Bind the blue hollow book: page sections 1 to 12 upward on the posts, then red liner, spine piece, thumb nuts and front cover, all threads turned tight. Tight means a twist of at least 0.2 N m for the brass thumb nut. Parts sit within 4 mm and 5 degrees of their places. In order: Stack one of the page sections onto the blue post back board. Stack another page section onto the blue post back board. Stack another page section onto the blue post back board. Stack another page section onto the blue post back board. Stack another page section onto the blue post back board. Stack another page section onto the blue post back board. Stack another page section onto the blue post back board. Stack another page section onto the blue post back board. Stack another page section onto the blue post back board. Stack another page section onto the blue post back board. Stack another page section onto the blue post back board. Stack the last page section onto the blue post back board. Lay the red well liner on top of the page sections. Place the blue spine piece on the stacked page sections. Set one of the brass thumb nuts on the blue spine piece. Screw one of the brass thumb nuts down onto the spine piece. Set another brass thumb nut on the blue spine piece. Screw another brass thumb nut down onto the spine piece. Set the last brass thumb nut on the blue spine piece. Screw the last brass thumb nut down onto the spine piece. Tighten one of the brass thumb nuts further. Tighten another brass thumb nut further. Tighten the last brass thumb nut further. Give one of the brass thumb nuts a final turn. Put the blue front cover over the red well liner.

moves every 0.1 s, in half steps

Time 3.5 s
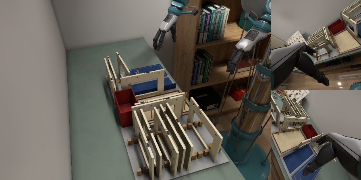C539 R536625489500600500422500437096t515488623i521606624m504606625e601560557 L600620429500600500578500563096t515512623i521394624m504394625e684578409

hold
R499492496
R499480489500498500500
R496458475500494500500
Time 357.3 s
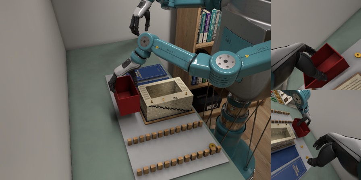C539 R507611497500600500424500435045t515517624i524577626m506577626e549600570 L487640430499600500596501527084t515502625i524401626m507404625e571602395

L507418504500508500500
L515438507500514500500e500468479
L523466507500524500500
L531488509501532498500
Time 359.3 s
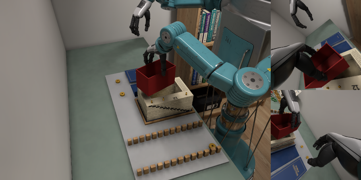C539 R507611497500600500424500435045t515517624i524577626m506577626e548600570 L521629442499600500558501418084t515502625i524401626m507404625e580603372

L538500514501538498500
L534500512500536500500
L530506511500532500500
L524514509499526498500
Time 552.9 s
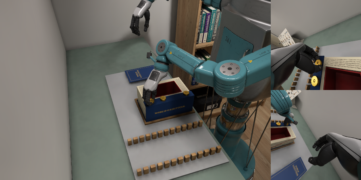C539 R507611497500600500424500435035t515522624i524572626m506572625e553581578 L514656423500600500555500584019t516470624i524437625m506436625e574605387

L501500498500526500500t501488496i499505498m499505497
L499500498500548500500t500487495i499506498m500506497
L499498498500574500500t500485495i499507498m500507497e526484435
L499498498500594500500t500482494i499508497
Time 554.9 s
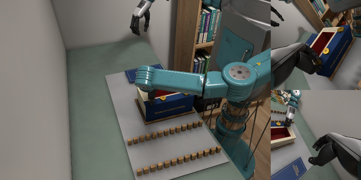C539 R507611497500600500424500435035t515522624i524572626m506572625e553581578 L515657422501600500493500400018t516470624i524437625m506437625e577603379

hold
Lt499481494m499508496
Lt499486496i499506498m500506497
Lt500495499i500502499m500502499
L497498503502496501500t500501500i500499500m500499500
L497498503502480501500t500501500i500499500m500499500e511496476
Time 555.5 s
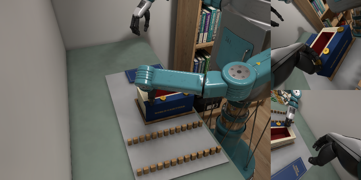C539 R507611497500600500424500435035t515522624i524572626m506572625e553581578 L514656422500600500494500400020t516471624i524437625m506436625e577603380

L499500502500464500500t500501499i500498500m500498500
L500500500500446500500t500501499i500497500m500497500
L500500500500432500500t500505499i500494500m500493500
L500500500500428500500t499507500i500494500
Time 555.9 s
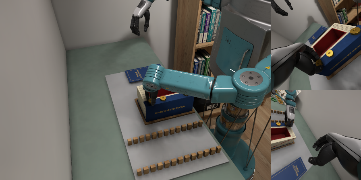C539 R507611497500600500424500435035t515522624i524572626m506572625e553581578 L514656422501600499524499403024t516473624i524434625m506434625e582602369

L500500500501428502500t499504500e530478455
L500498500502432501500t499502501
L502498501502434501500
L502500501500436500500i500499500
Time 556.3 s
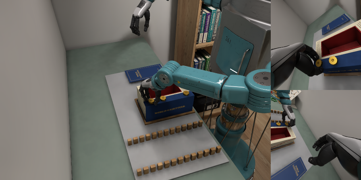C539 R507611497500600500424500435035t515522624i524572626m506572625e553581578 L514656422500600499573500432035t515479624i524429625m506429625e587597362

L500500500500436500500
L500502500501432498500
L499500502500428500500
L499500502500420500500
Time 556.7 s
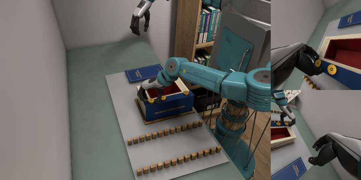C539 R507611497500600500424500435035t515522624i524572626m506572625e553581578 L515656422501600500597499474035t515479624i524428625m506429625e587597363

L498500499500412500500
L498500499499406502500e464510550
L500500500499402502500
L500500500500402500500
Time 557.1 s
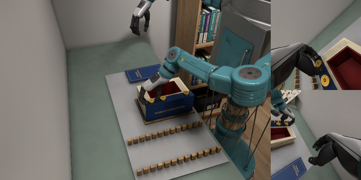C539 R507611497500600500424500435035t515522624i524572626m506572625e553581578 L514656422500600501592500540035t515479624i524428625m506429625e580600372

L499500502498404499500e461514580
L502500501498422499500
L502500501499444498500t500497500i500502500m500502500
L502502501501468498500t500491500i500507500m500508500
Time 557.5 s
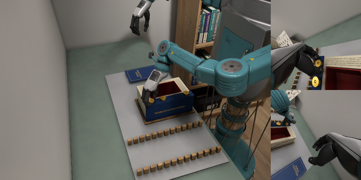C539 R507611497500600500424500435035t515522624i524572626m506572625e553581578 L514656422500600501555500583034t515478624i524428625m506429625e574603386

Lt500488500i500511500m500511500
L500500500t500489500i500511500m500510500
L500500500498502499500t500497499i499500500m500501499
L500500500t501490496i499500499m500503497
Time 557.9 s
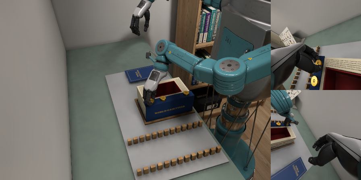C539 R507611497500600500424500435035t515522624i524572626m506572625e553581578 L514656422500600500551500586019t515471625i524437626m507436626e573603387

L500500500500508500500t501487495i499501498m499505497
L500500500500526500500t501488496i499503498
L499498498500548500500t501487497i499506499m500508498e515486457
L499498498500576500500t500486496i499507499m500509497
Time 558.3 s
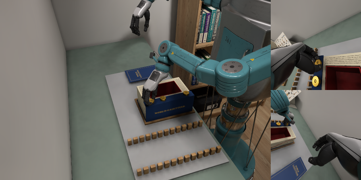C539 R507611497500600500424500435035t515522624i524572626m506572625e553581578 L514657423500600500562500578018t516469624i523436624m506436625e575602383

L499500498502596501500t500483495m500509497
L499500498502606501500t500480493i499507498m500509496e543482419
L499500498500606500500
L498500499500600500500
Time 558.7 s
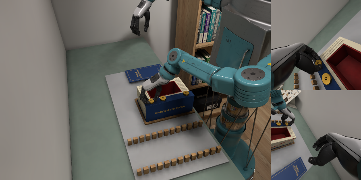C539 R507611497500600500424500435035t515522624i524572626m506572625e553581578 L515657423500600500599500511017t516469624i523438625m506437625e583599367

L498500499502594501500
L498500499502586501500
L498500499502578501500
L498498499502572501500
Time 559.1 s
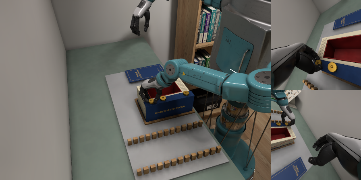C539 R507611497500600500424500435035t515522624i524572626m506572625e553581578 L515657422501600499587499450017t517469624i523438625m506437625e587597361

L498498499502570501500t499481494
L496500499500572500500
L496500501500574500500
L498498501502578501500
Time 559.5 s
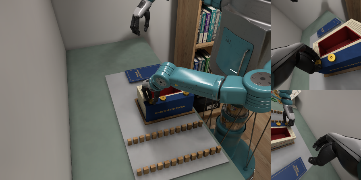C539 R507611497500600500424500435035t515522624i524572626m506572625e553581578 L515657422500600499551499414017t517469624i523438625m507437625e585600365

L498498501502580501500
L498500501502574501500t498481494e460502563
L498498501500560500500
L497498503500536500500
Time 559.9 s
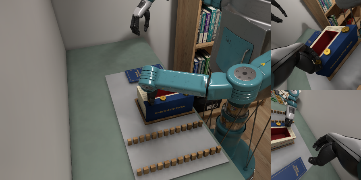C539 R507611497500600500424500435035t515522624i524572626m506572625e553581578 L515657422500600500501500400017t516469624i523437625m507436625e578601377

hold
hold
hold
Lt498486495i500505498m499507497
